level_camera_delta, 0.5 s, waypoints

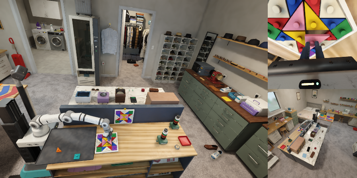R -113 1191 834, 22 97 -13, 49 0 87, 14. Base. Camera 1255, 7 53 85, 99 -13 0

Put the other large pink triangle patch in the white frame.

R501509502500500500486 B500500500
